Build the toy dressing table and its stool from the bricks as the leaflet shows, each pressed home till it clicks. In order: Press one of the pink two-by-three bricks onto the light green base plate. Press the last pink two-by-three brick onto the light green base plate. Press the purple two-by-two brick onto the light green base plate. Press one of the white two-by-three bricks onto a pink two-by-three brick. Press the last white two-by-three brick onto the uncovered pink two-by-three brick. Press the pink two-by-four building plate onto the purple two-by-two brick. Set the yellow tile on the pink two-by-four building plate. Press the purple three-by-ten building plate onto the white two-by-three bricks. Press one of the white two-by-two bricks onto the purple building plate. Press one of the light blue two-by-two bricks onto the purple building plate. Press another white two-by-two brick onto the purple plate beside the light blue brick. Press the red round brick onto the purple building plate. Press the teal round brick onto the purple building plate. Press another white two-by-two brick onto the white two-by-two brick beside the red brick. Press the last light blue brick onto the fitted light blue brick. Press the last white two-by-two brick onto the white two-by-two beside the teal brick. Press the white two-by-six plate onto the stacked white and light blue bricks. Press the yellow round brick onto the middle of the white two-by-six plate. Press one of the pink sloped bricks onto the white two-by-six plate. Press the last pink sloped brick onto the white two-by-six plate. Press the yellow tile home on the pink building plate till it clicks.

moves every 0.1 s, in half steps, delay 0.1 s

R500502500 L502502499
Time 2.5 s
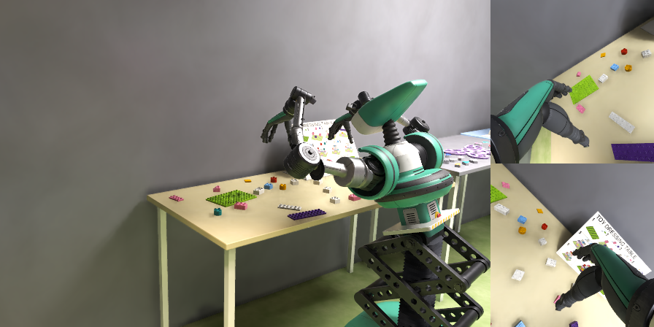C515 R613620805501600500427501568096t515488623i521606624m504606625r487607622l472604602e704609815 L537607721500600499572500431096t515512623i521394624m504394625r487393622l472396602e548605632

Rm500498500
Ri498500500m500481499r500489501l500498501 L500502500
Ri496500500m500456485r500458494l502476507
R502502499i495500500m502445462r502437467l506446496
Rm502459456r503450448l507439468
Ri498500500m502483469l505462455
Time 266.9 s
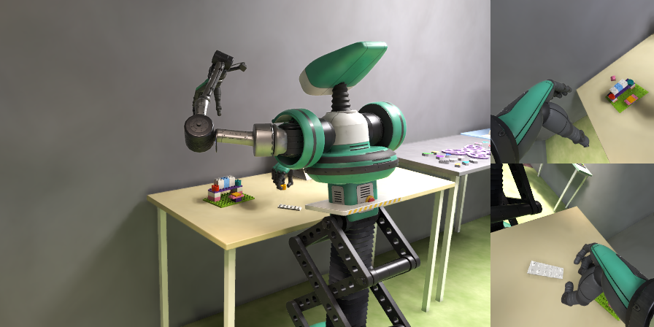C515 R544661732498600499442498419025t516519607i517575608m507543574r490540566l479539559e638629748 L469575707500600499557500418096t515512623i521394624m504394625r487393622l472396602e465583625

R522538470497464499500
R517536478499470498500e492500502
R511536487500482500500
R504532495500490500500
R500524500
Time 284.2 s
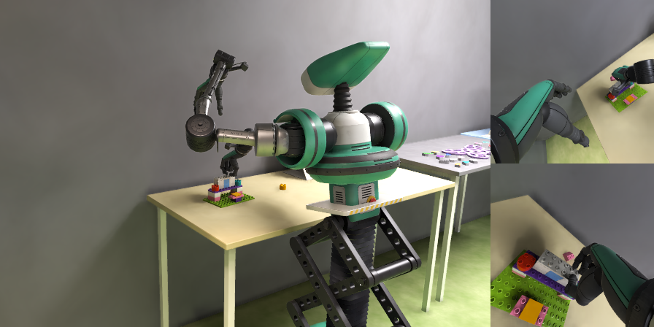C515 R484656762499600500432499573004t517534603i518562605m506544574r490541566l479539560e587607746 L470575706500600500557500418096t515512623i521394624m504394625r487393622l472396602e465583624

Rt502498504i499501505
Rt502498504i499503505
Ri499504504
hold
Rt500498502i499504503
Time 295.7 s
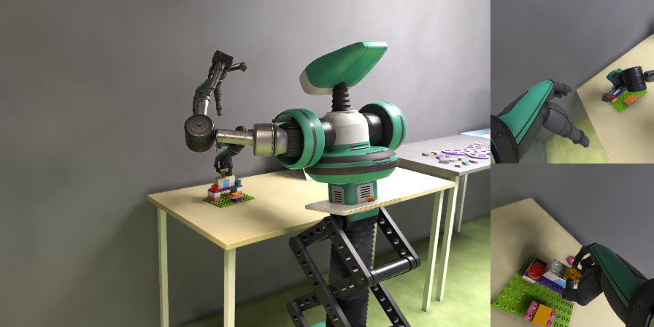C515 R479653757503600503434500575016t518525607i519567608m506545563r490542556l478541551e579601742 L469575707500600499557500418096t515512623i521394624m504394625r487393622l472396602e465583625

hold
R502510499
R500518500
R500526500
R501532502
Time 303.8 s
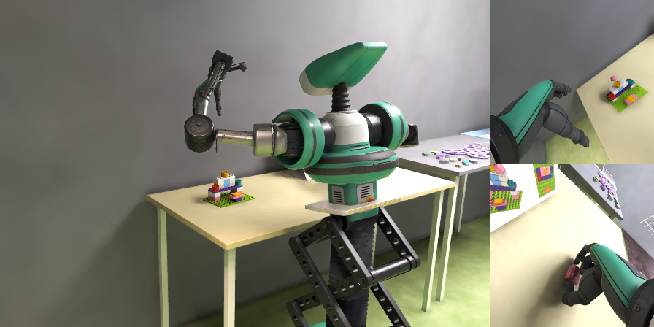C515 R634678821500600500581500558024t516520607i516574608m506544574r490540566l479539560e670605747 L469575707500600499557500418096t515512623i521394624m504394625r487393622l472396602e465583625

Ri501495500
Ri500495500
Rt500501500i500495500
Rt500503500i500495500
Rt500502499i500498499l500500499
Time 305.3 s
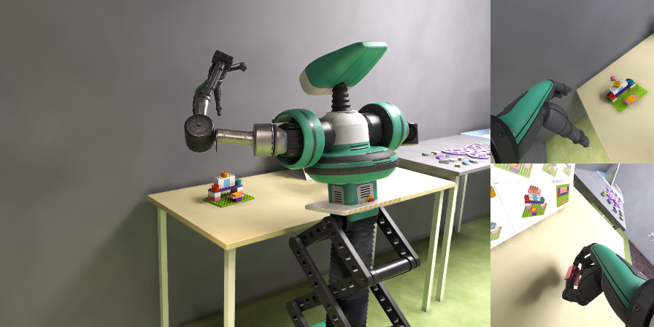C515 R623670816500600500572500569016t517525607i517567608m506544567r490540559l479540554e670603747 L469575707500600499557500418096t515512623i521394624m504394625r487393622l472396602e465583625

R387484457500464500500m500500497r500501498l500501498e468514517
R388482458500464500500e465510519
R390484457498464501500
R390482457498464501500i503486493m500501499r499502499
R390484457500464500500
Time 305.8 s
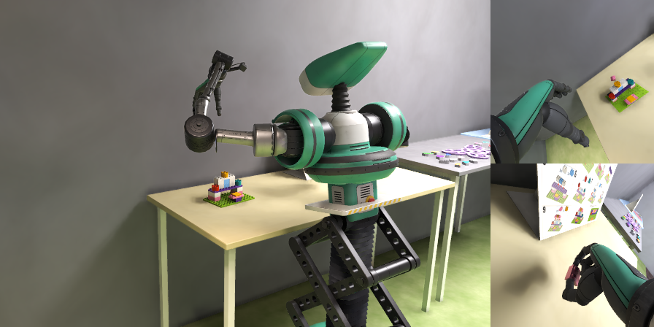C515 R592664804500600500544500590016t517525607i517567608m506544563r490541556l478541551e662607752 L469575707500600499557500418096t515512623i521394624m504394625r487393622l472396602e465583625

R388482458500464500500
R388484458500464500500
R390484457500466500500
R391484459500466500500e433502517
R391482459498464501500e429498515
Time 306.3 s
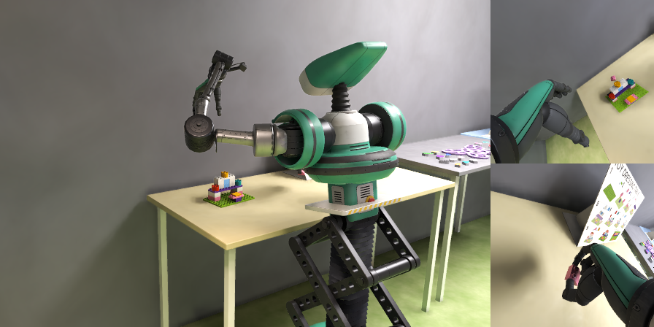C515 R564659793501600500515500599016t517525607i518567608m506545563r490543556l478541551e647612756 L469575707500600499557500418096t515512623i521394624m504394625r487393622l472396602e465583625

R388480458499464503500e427496512
R390482457501464502500e425498508
R390482457500464500500e421496506
R390484457500464500500e421494501
R388482458498464501500e419490498
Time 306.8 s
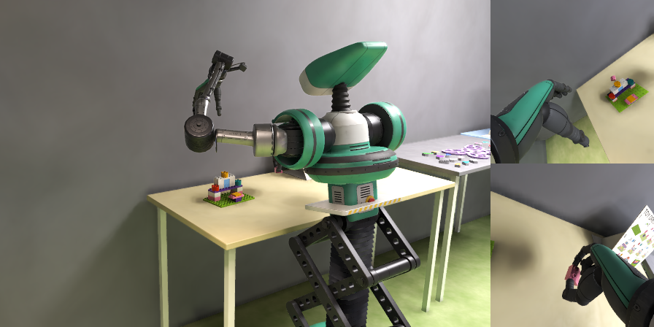C515 R536654782501600500483500599016t517525607i518567608m506545563r490543556l478541551e628612758 L469575707500600499557500418096t515512623i521394624m504394625r487393622l472396602e465583625

R390482457501464502500e419486493
R390482457501464502500e418484489
R390482457501464502500e417482483
R390484457498464501500e416480478
R390486457498466501500e415478472
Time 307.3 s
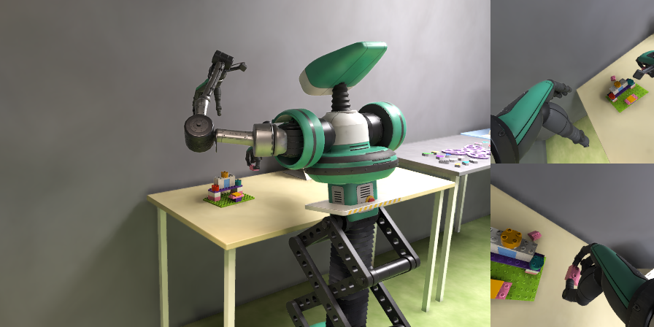C515 R508649771501600500453501588016t517525607i518567608m506545563r490543556l478541551e607610755 L469575707500600499557500418096t515512623i521394624m504394625r487393622l472396602e465583625

R396492460499468503500e420480469
R408498465501470502500
R433510475501478502500
R464524487501488502500
R489530497
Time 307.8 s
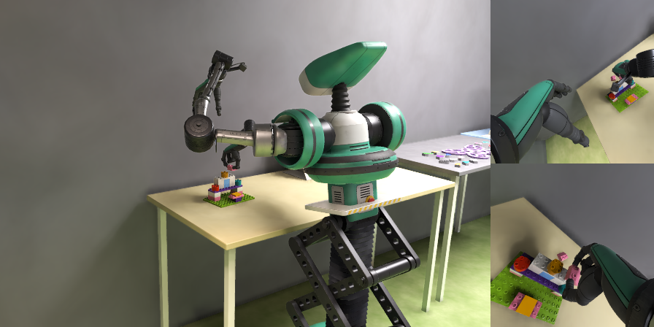C515 R485648763501600500433501574016t517525607i518567608m506545563r490543556l478541551e588606747 L468575707500600499557500418096t515512623i521394624m504394625r487393622l472396602e465583625

R501522502
R501510502
hold
hold
hold
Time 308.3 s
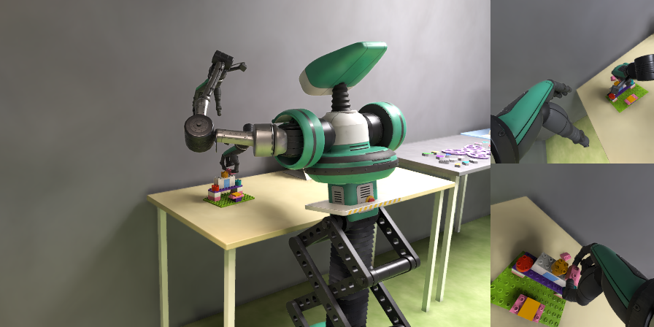C515 R485652763501600500433500574016t517525607i518567608m506545563r490543556l478541551e587608746 L469575707500600499557500418096t515512623i521394624m504394625r487393622l472396602e465583625

R501502502500498500500
hold
hold
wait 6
R498504497500504500500
R494508494502506499500
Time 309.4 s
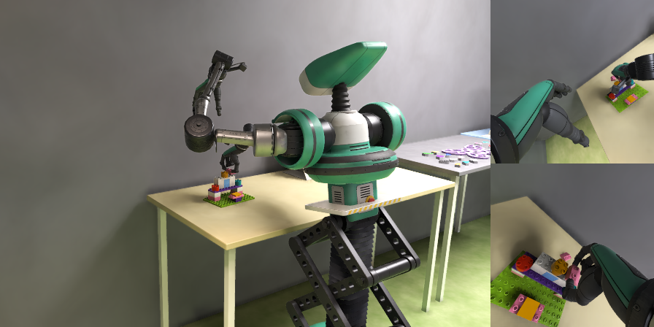C515 R485652763501600500432500573016t517525607i518567608m506545563r490543556l478541551e587608746 L469575707500600499557500418096t515512623i521394624m504394625r487393622l472396602e465583625

R494512494
R495512496
R497510499
hold
hold
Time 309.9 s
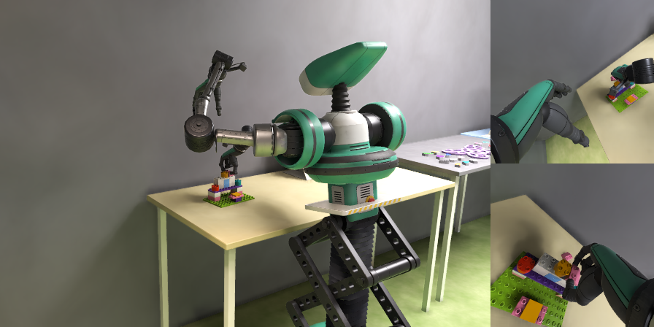C515 R484654762501600501434500575016t517525607i518567608m506545563r490543556l478541551e586609745 L469575707500600499557500418096t515512623i521394624m504394625r487393622l472396602e465583625

hold
R502506496
hold
R502506499
R501508502
R501516502
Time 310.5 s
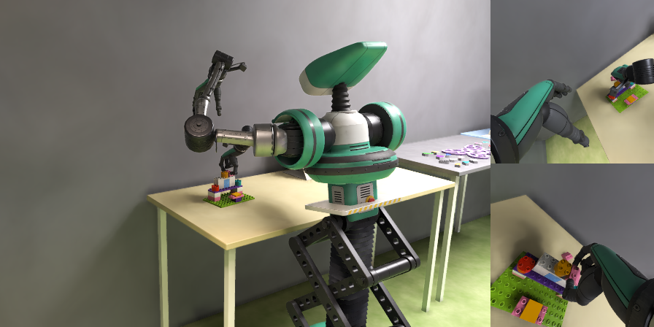C515 R484654762501600501434500575016t517525607i518567608m506545563r490543556l478541551e586609745 L469575707500600499557500418096t515512623i521394624m504394625r487393622l472396602e465583625

R500524500
R500532500
R501534502t502512496
R501532502
hold
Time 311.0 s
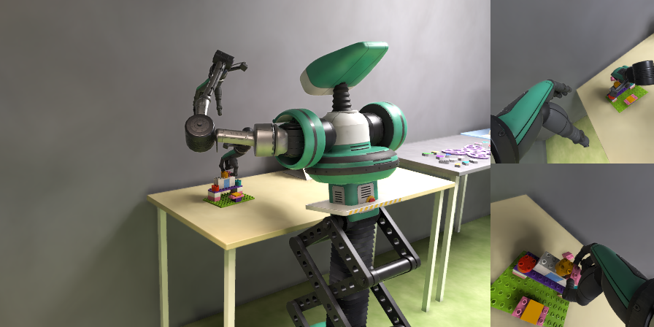C515 R484655762500600501434499575016t517525606i518568607m506545563r490543556l478541551e586610744 L469575707500600500557500418096t515512623i521394624m504394625r487393622l472396602e465583625

R499518503
R501508502
R501506502
R500506500
R500506500
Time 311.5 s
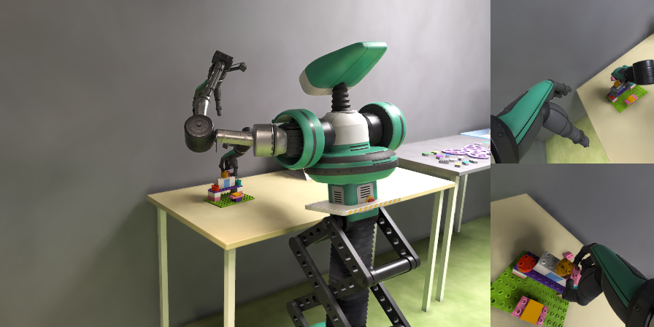C515 R484655762501600501434500575016t517525606i518567607m506545563r490543556l478541551e586610744 L469575707500600499557500418096t515512623i521394624m504394625r487393622l472396602e465583625

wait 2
Lm500501500
Li498500500m500515500r500508501l500501501
Li496500500m500547485r500538496l502520507
Li495500500m501555465r502563471l505552498
Lm502541453r502553450l507562471
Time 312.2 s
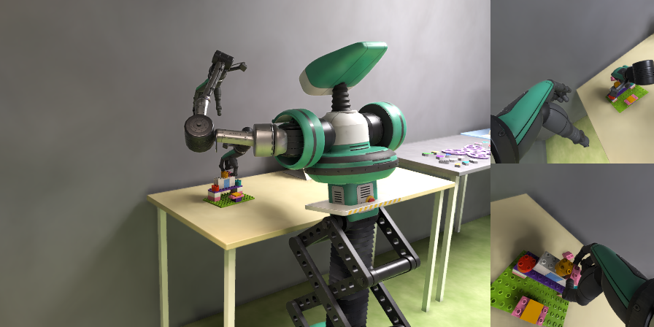C515 R484655762501600501434500575016t517525607i518567607m506545563r490543556l478541551e586610744 L469575707500600499557500418085t515512623i518395624m504428618r487420621l473409608e465583625

Li498500500m502517465r502525452l505540452
Rt501513495 Lr501504474l502513463
Ll500500483
Lm500500498r500500498
Rt500506498i500493498 L500502500t500495501i500505501m500500499r500500498l500499497
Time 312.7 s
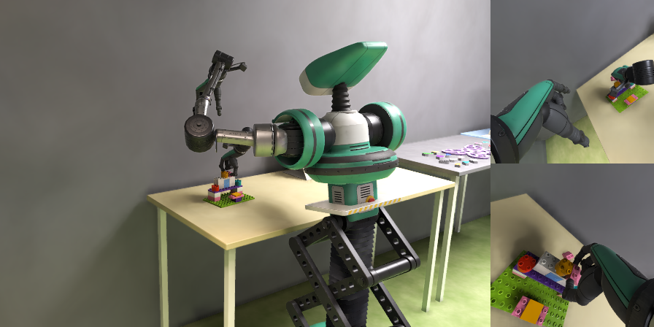C515 R484655762501600501434500575016t517525607i518567607m506545563r490543556l478541551e586610744 L469575707500600499557500418072t515512623i515395624m506456575r490460568l478462562e465583625

R500504500t500499500i500499500 L500500500t500489502i500511502
Ri500501500 Lt500488501i500512501
R501502502500502500500t500498500i500502500 Lt500489499i500512496
R501500502t500497500i500502500 L500508504t500491496i500504500l501500500
R500496500t500497500i500503500 L500516512500502500500t500496498i500503496
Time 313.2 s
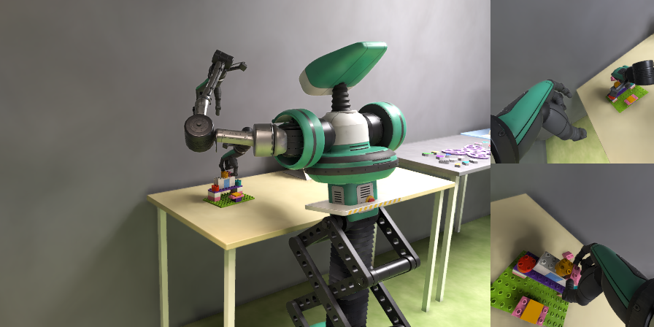C515 R484655762501600501434500575019t517523606i518569608m506545563r490543556l478541551e586610744 L469575707500600499557500418048t515497624i515411624m506456574r490460566l478461559e465583625

R500486500t498492501i499509500m500499504r500500503l500499502 L502532527500504500500t500497499i500502500
R500472500i498509500m500499506r500499504l501498505e498476508 L502546541500508500500t500496503i500507500m500500499r500500499l500500499
R514464503t499496500m500500506r500498507l500499504 L503562559500510500500t500500499i500500499m500500501r500499500l500501500
R538464505t500499500i499502500m500500506 L503574573500512500500t500499500i500501499m499500500r500499500
R567476506m500500506r500501503l500500502 L504584584501514502500t500496500i500504499m500500498r500500499l500500499
